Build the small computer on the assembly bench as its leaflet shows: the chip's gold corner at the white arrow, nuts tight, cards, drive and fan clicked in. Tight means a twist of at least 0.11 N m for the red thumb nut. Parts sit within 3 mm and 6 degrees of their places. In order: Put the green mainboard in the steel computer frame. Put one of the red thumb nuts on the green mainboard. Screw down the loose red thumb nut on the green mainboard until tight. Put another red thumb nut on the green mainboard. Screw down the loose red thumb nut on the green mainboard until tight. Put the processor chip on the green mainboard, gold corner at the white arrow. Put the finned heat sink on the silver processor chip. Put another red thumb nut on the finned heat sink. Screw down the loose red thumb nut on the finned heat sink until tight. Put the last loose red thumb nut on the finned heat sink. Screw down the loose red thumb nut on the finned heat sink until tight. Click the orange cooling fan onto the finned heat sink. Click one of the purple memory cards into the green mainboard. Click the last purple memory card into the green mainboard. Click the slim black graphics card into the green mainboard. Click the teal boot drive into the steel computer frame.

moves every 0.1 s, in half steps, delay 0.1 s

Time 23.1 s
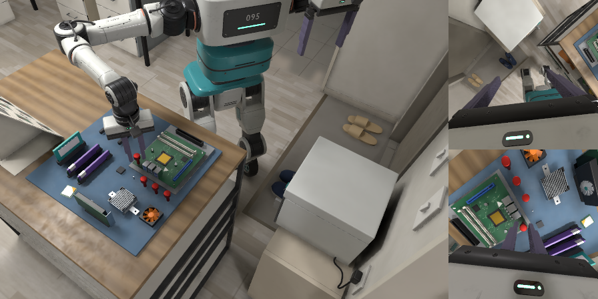C552 R444714402500600499409500458027e398650461 L582650463500600500407500462128e636608510

R500500500500382500500
R500500500500384500500
R500500500500384500500
R500500500500384500500
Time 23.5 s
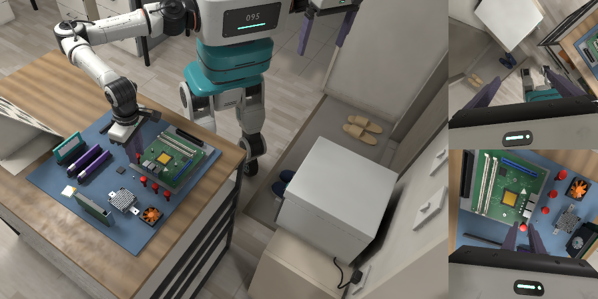C552 R444714402500600500475500403027e398650461 L582650463500600500407500462128e636608510

R500500500498384501500
R500500500498384501500
R500500500501384502500
R500500500501384502500
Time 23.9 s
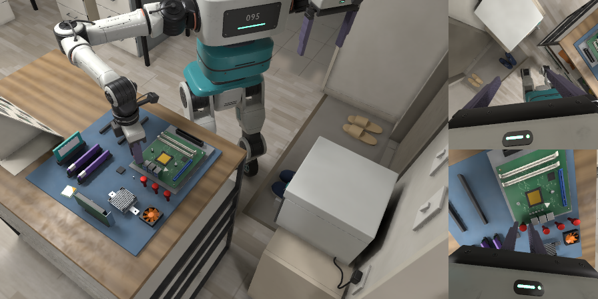C552 R445714402501600499560499420027e398650462 L582650463500600500407500463128e636608510

R500500500500384500500
R500500500500384500500
R500500500498384501500
R500500500498390501473
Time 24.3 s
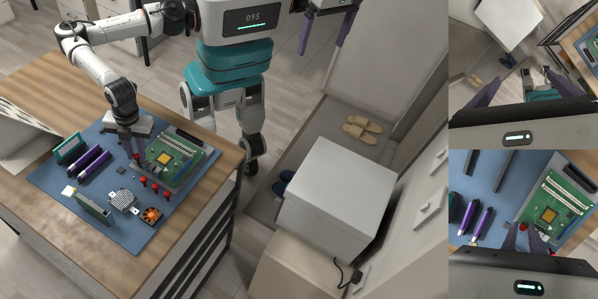C552 R444714402500600500600500495027e398650461 L582650463500600500407500463128e636608510

R500500500500432500500
R500500500500476500500
hold
R500500500
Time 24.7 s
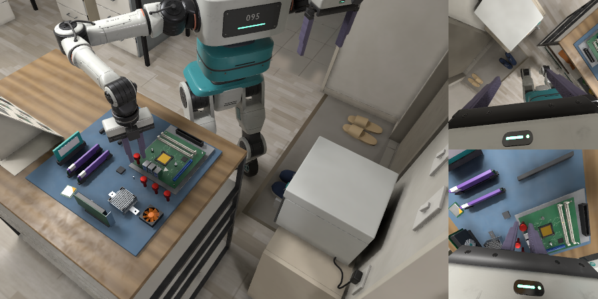C552 R444714402501600500589500546027e398650461 L582650463500600500407500462128e636608510

hold
hold
hold
R500500500500550500500
R500500500500600500500
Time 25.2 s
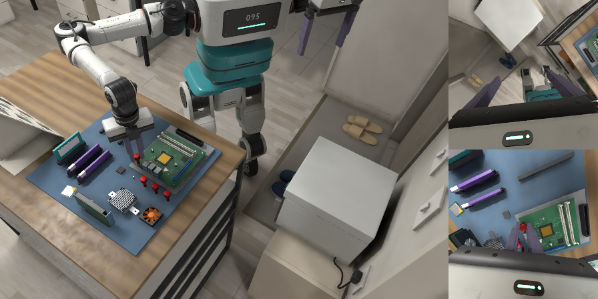C552 R444714402500600500591500542018e398650461 L582650463500600500407500462128e636608510

R500500500502616499500
R500500500502616499500
R500500500502616499500
R500500500500616500500
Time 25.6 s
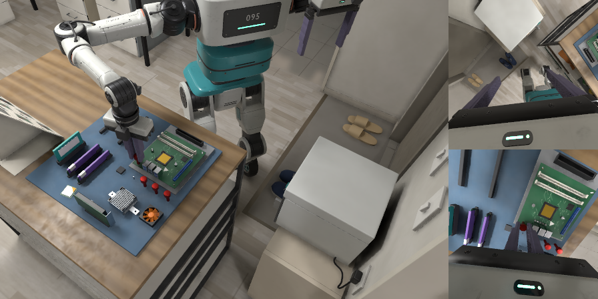C552 R444714402500600500590500457018e398650461 L582650463500600500407500462128e636608510

R500500500500616500500
R500500500499616498500
R500500500499618498500
R500500500501618497500
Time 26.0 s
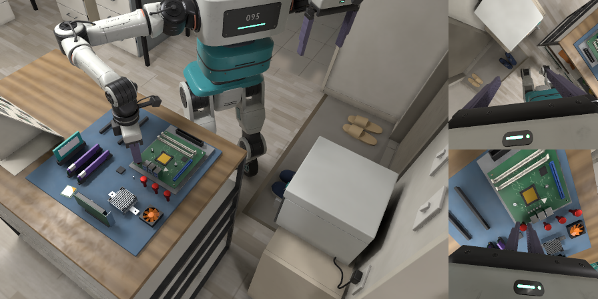C552 R444714402500600500524500403018e398650461 L582650463500600500407500462128e636608510

R502500499499616498500
R502500499500616500500
R500500500500616500500
R500500500499616498500
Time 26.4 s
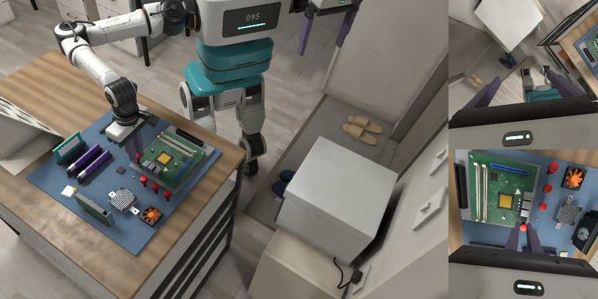C552 R444714402500600500440500420018e398650461 L582650463500600500407500463128e636608510

R500500500499616498500
R500500500502618499500
R502498499502618499500
R500498500500616500500
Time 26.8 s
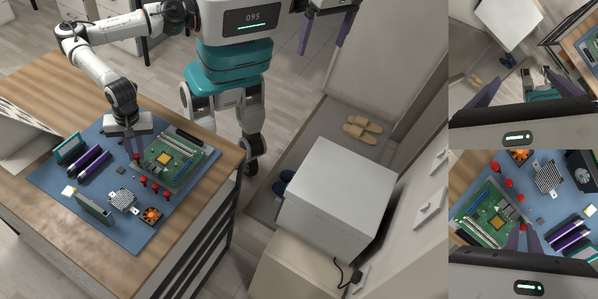C552 R444714402500600500400500497018e398650461 L582650463500600500407500462128e636608510

R500498500499616498500
R500498500499616498500
R500498500500616500500
R500498500500618500500
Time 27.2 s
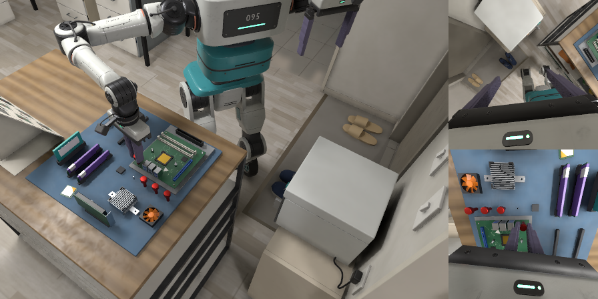C552 R444714402500600500426500567018e398650461 L582650463500600500407500462128e636608510

R500498500500618500500
R500498500500616500500
R500498500499616498500
R500498500501608497515
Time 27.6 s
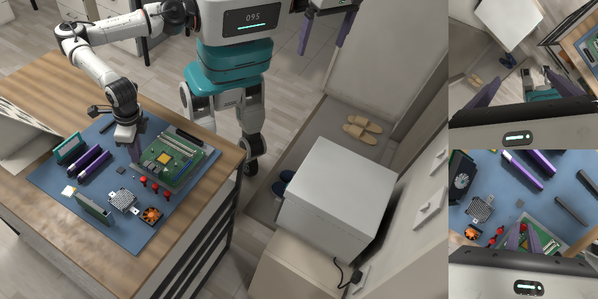C552 R444714402500600500517500599018e398650461 L582650463500600500407500462128e636608510

R500500500500568500509
R500500500500524500500
hold
hold
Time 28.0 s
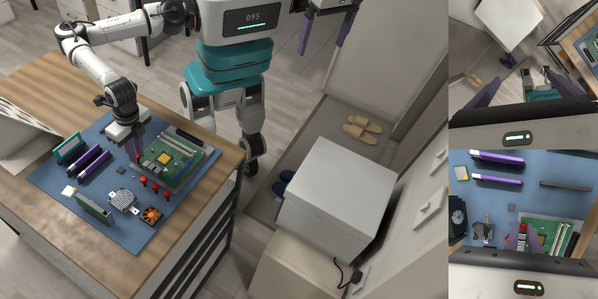C552 R444714402500600500555500583028e398650461 L582650463500600500407500463128e636608510

hold
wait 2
R500500500500450500500
R500500500500402500500
R500500500500386500500
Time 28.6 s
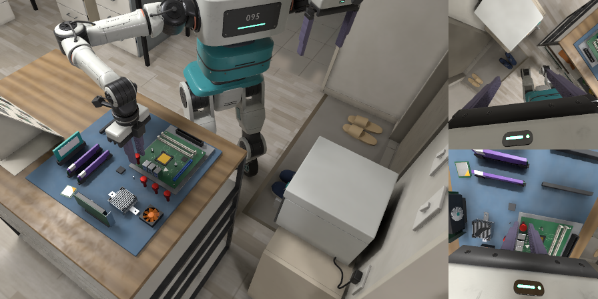C552 R444714402500600500551500586027e398650461 L582650463500600500407500463128e636608510

R500500500498384501500
R500500500498382501500
R500500500498382501500
R500500500500384500500
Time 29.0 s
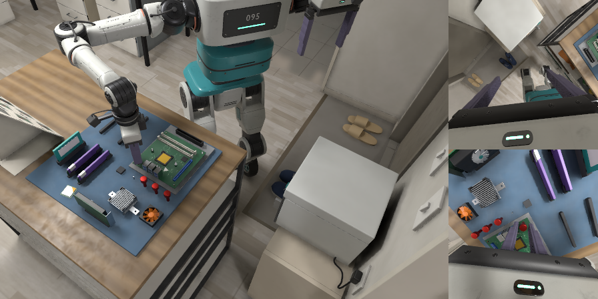C552 R444714402500600500457500590027e398650461 L582650463500600500407500462128e636608510

R500500500500384500500
R500500500498384501500
R500500500498384501500
R500500500500384500500
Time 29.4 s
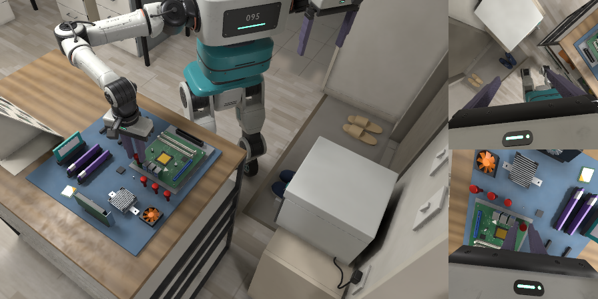C552 R444714402500600500403500523027e398650461 L582650463500600500407500462128e636608510

R500500500500384500500
R500500500500384500500
R500500500498384501500
R500500500498384501500
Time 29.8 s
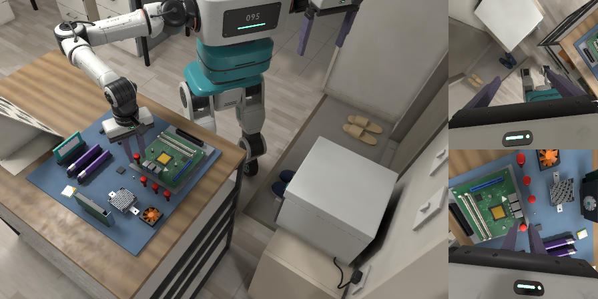C552 R444714402500600500420500440027e398651461 L582650463500600500407500462128e636608510

R500500500500382500500
R500500500500382500500
R500500500500384500500
R500500500498384501500
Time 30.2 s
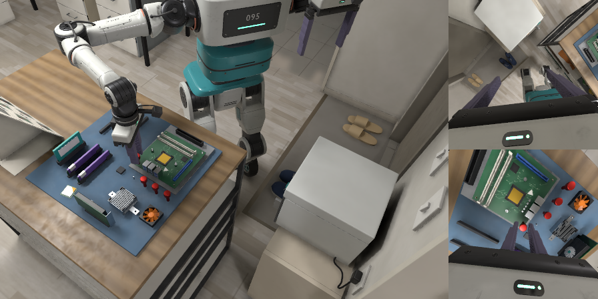C552 R444714402501600500486500401027e398650462 L582650463500600500407500463128e636608510

R500500500498384501500
R500500500501384502500
R500500500501384502500
R500500500500384500500
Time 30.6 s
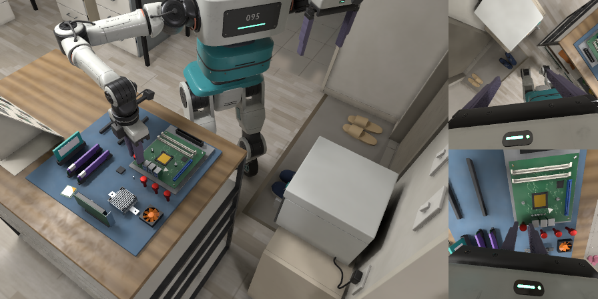C552 R444714402500600500576500434027e398651461 L582650463500600500407500463128e636608510

R500500500498384501500
R500500500498384501500
R500500500500392500473
R500500500500432500500
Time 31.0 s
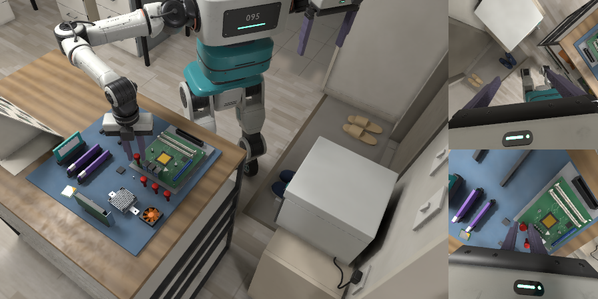C552 R444714402500600499599500517027e398650462 L582650463500600500407500463128e636608510

hold
hold
R500500500500500500500
hold
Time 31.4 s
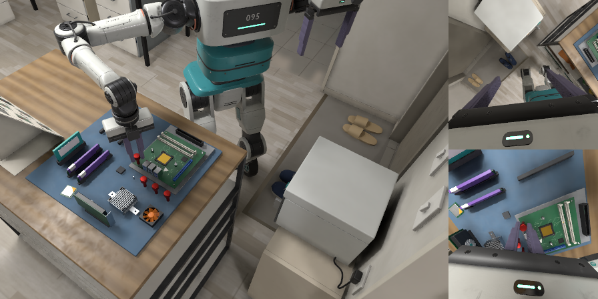C552 R444714402501600499589500545019e398650462 L582650463500600500407500463128e636608510

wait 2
R500500500500550500500
R500500500500598500500
R500500500502614499500
R500500500502616499500
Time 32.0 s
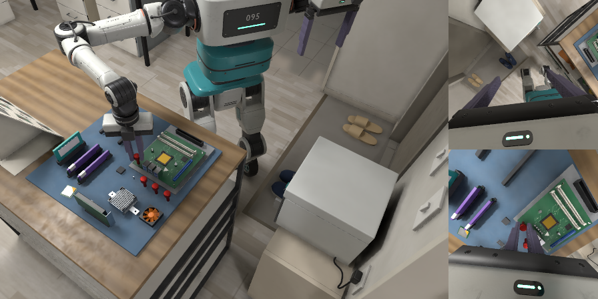C552 R444714402500600499599500511018e398650462 L582650463500600500407500462128e636608510

R500500500502616499500
R500500500502616499500
R500500500500616500500
R500500500500616500500
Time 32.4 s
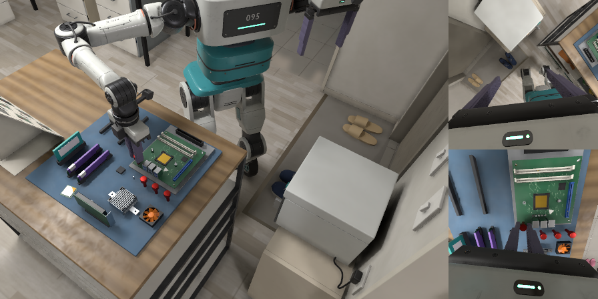C552 R444714402500600500563500422018e398651461 L582650463500600500407500462128e636608510

R500500500499618498500
R500500500499618498500
R500500500501616497500
R502500499500616500500
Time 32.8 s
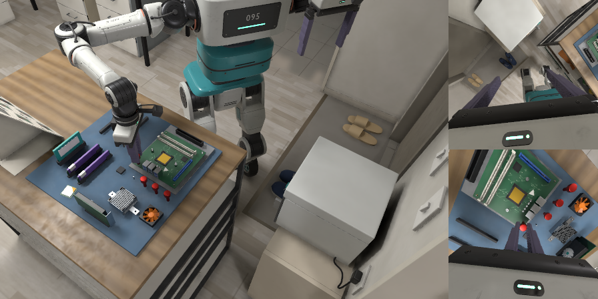C552 R444714402500600500490500400018e398651461 L582650463500600500407500462128e636608510

R502500499500616500500
R500498500499616498500
R500498500499616498500
R500498500502616499500
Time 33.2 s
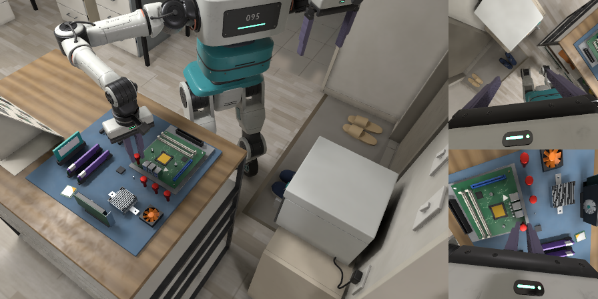C552 R444714402500600499411500454018e398651461 L582650463500600500407500463128e636608510

R502498499502616499500
R500498500499618498500
R500498500499618498500
R500498500500616500500
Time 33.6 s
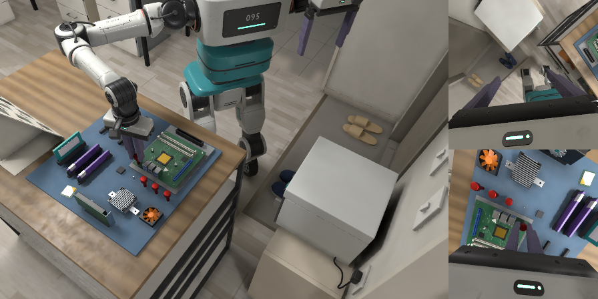C552 R444714402500600500404500529018e398651461 L582650463500600500407500463128e636608510

R500498500500616500500
R500498500501616497500
R500498500501616497500
R500498500500616500500
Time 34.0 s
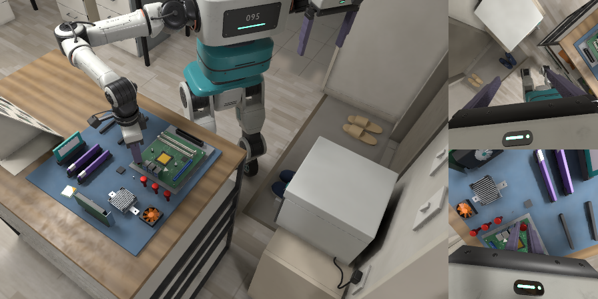C552 R444714402501600500473500596018e398651461 L582650463500600500407500462128e636608510

R500498500500616500500
R500498500500608500514
R500500500500568500509
R500500500500524500500
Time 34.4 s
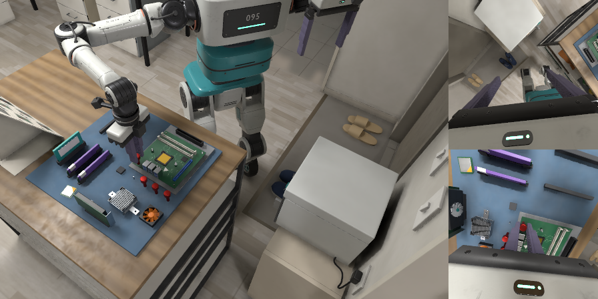C552 R444715402500600499551501586018e398651461 L582650463500600500407500462128e636608510

hold
hold
hold
R500500500500450500500
R500500500500402500500
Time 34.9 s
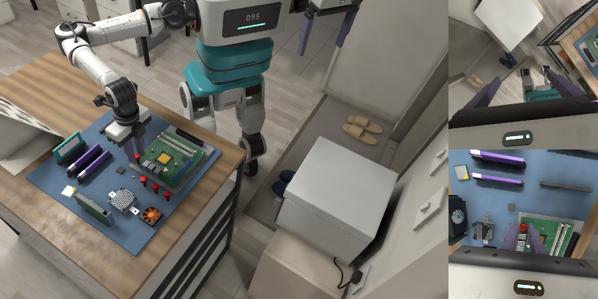C552 R444714402500600499550501586027e398651461 L582650463500600500407500463128e636608510

R500500500500386500500
R500500500500384500500
R500500500500382500500
R500500500498382501500
